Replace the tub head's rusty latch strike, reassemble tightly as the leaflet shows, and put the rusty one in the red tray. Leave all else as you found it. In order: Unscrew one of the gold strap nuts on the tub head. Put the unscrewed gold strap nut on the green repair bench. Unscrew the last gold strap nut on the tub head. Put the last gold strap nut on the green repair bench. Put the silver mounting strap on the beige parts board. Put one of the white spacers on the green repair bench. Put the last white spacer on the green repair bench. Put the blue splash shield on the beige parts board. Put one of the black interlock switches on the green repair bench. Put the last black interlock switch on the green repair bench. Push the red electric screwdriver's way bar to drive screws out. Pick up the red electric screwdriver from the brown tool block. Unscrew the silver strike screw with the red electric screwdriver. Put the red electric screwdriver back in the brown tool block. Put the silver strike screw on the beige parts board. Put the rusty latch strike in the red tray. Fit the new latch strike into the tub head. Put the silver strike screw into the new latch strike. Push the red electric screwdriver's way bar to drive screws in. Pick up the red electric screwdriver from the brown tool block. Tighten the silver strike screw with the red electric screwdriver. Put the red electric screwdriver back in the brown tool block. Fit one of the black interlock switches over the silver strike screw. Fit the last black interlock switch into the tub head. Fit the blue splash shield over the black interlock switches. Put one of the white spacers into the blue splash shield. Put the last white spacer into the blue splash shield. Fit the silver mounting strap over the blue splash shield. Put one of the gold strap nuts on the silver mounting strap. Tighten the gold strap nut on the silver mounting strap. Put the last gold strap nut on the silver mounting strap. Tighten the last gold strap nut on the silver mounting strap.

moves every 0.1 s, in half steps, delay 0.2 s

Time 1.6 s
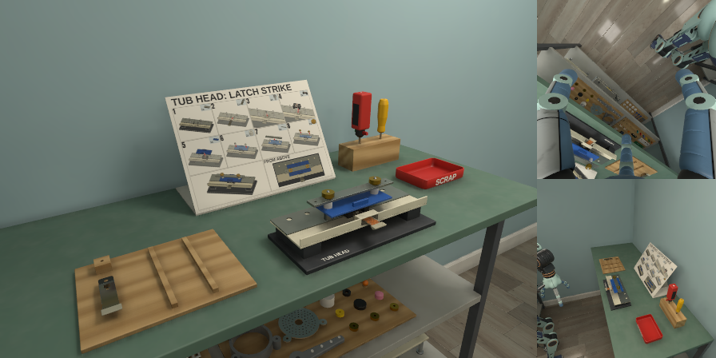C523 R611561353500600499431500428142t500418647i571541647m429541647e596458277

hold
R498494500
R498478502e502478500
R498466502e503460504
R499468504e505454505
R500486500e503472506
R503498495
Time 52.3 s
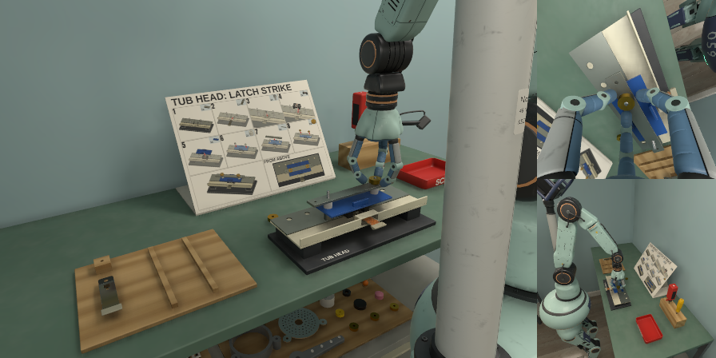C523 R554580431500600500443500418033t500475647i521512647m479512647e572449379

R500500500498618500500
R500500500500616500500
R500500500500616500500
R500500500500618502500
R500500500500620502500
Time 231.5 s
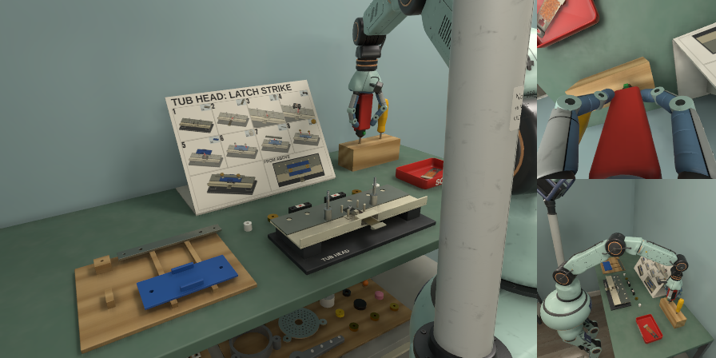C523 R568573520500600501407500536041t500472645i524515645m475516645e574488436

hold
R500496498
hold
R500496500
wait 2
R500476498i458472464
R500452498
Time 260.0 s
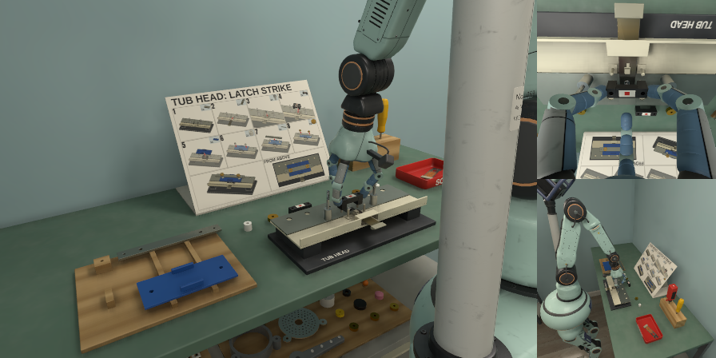C523 R538587428492599513400492500052t500462647i533520647m478513644e568450382

R500512500t500509498i492489497
R500510500t500508498i493490498m498501501
R500508500t500505499i495493499
Rt500501500i499498500m501500500
R500502502t500498500i501501500m500500499
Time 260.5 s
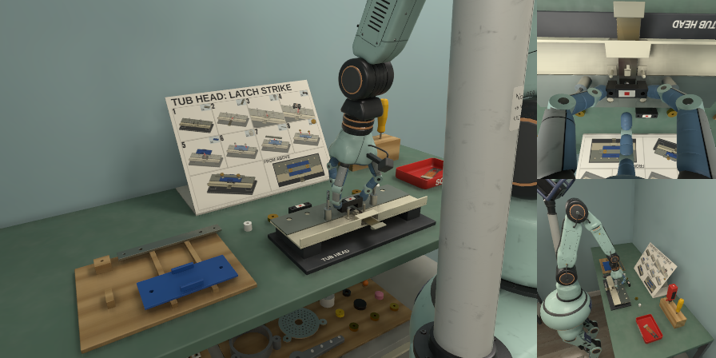C523 R538589428492599513400492500052t500462647i533520646m478513644e566450384

R499500504t500496500i503501500m498501500
R497500504t500494500i506503500m492505501
Rt500494500i507503500m487507502
Rt500498500i504501500m488507502
Ri499499500m491505502
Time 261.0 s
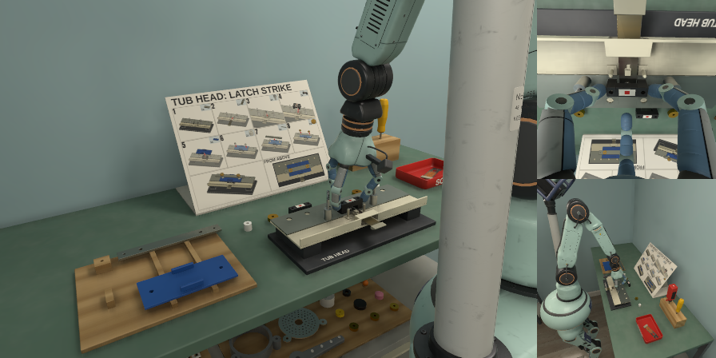C523 R537589429492599513400492500059t500458647i536522647m476514644e566451385

Rm495503501
hold
hold
R500476500
R498448500t500499500i501500500m498501500
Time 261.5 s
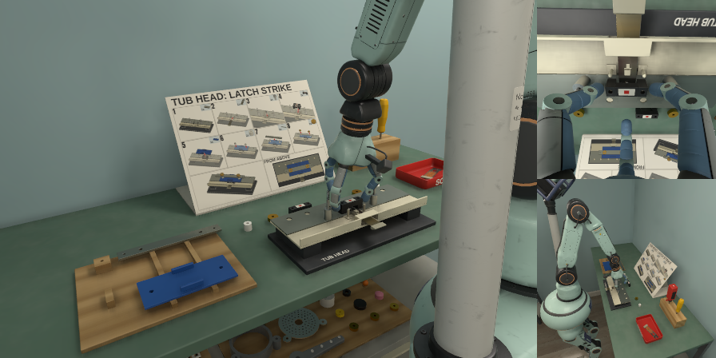C523 R537589429492599513400492500072t500456647i538522647m463522647e566451385

R491428504
R478424516498500500500
R446448542495500497500
R415482564493500494500
R405514572493502494500
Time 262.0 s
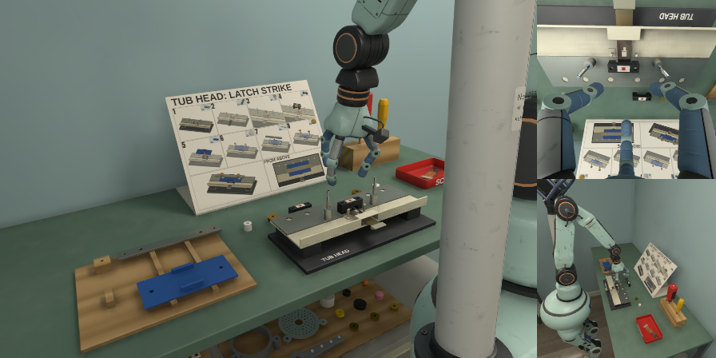C523 R534573432492599513400492501074t500455647i539522647m461522647e572447375

R413534566493502496500
R440556545
R466572524
R488570510
R497556504
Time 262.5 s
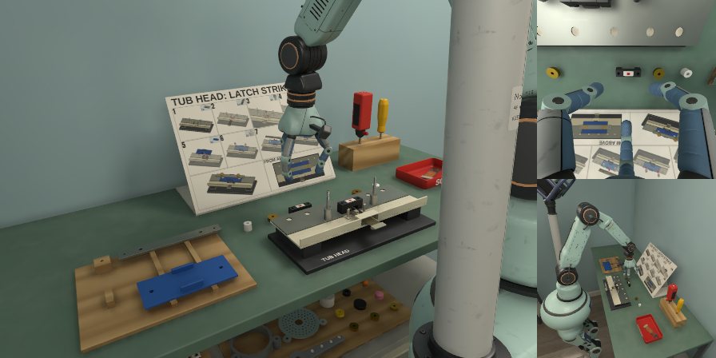C523 R513582447497600507400497502074t500455647i539522647m461523647e556456393

R500530500
hold
hold
R502500500500500500500
R500504500t500502500i498499500m501499500
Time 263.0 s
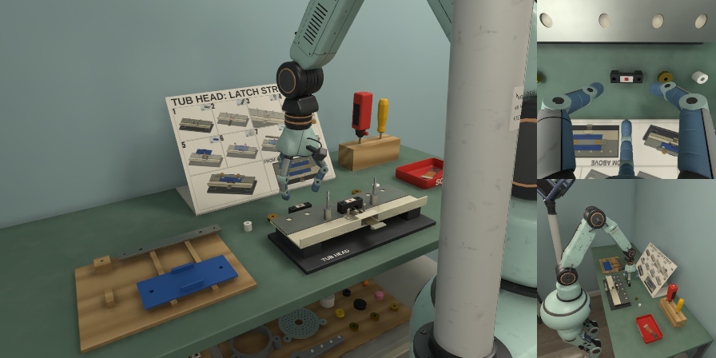C523 R512591448496600507400496502074t500455647i539522647m461523647e551462400

R500514500t500501500i499500500
R500528500
R500536502500502500500
R500538502
R500532500
